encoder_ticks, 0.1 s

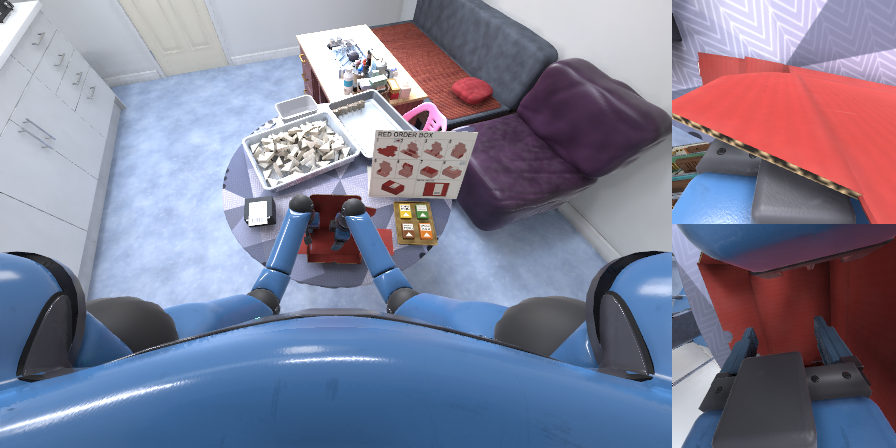R joints -22 10 84 13 -88 -66, 469 2 74, 2 26 -97, 100 -3 1, 82. L joints -15 9 86 -2 -87 13, 510 108 74, 14 -1 -99, -3 -100 0, 0. Torso joints 740. Base. Head 0 62. Camera 93 0 897, 47 0 -88, 0 -100 0
1793,2161,3008,2201,1050,1300,82,1878,2150,3032,2029,1053,2195,0,740,0,0,2048,2047,2753

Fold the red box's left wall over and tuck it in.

1794,2106,3140,2114,962,1307,82,1880,2154,3015,2030,1062,2194,0,740,0,0,2048,2047,2753
